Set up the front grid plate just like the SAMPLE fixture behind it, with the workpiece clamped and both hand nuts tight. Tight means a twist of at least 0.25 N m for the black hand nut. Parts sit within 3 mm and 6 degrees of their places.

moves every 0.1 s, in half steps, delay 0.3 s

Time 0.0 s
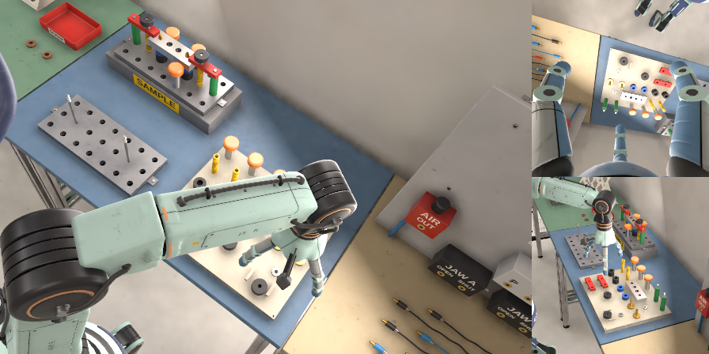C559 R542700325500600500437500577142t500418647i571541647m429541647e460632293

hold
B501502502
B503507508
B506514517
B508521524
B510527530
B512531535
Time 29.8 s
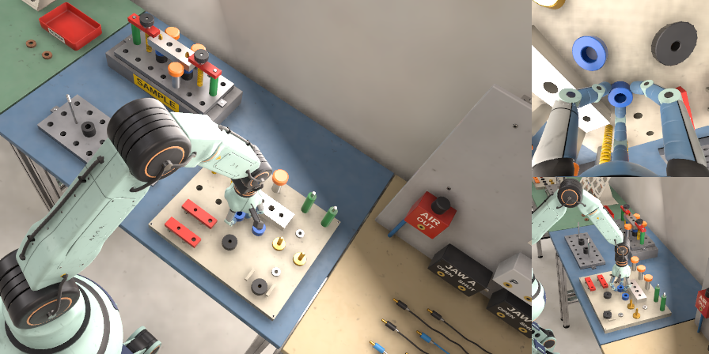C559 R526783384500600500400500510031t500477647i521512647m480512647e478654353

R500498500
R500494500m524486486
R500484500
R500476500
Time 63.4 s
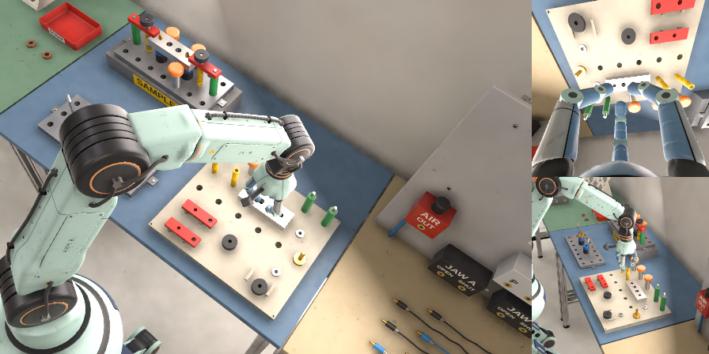C559 R541738370499600501473499596025t500480646i518510646m482511646e467641337

R568574464500516497500
R552586473499512498500
R536598482499508498500
R520598491500506497500
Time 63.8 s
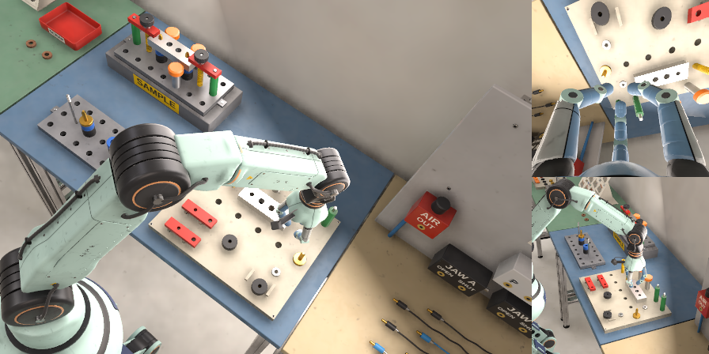C559 R559747359499600500489499599025t500480646i518510646m482511646e482650337

R508586497
R502570499
R501548502
R501534502
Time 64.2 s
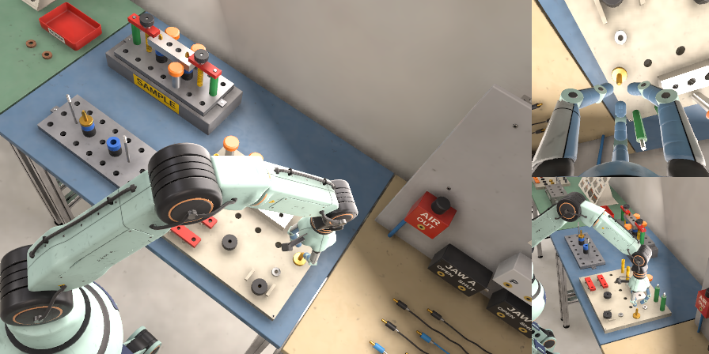C559 R567765355499600500496500600025t500480646i518510646m482511646e494661337

R500524500
R498516501
hold
hold
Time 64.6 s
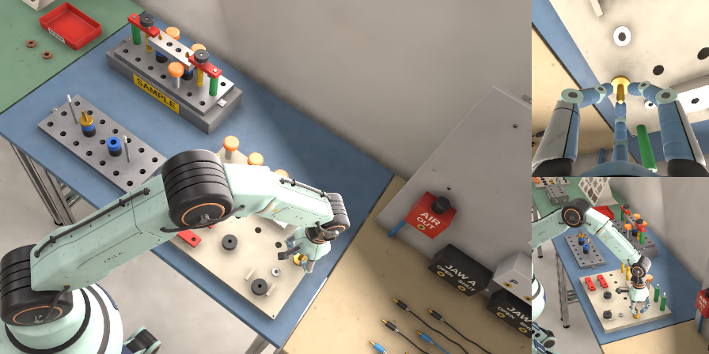C559 R568778354500600500497500600025t500480646i518510646m482511646e498666338

hold
Rt500504500i496498500m503498500
hold
Rt500504500m503498500
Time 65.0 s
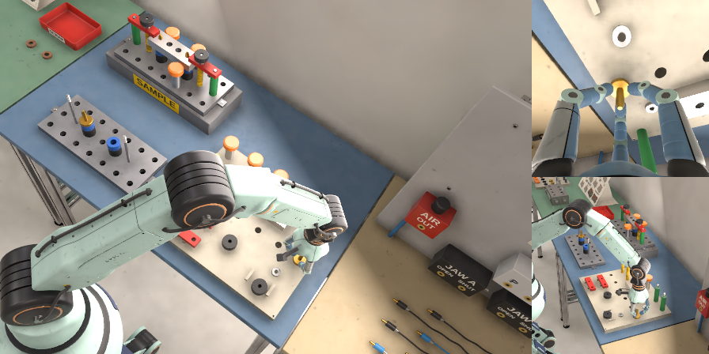C559 R568781354500600500497500600025t500480646i518510646m482511646e499667338

Rt500504500i496498500m503498500
Rt500504500i496498500m503498500
Rt500504500i496498500m503498500
Rt500502500i496498500m504498500
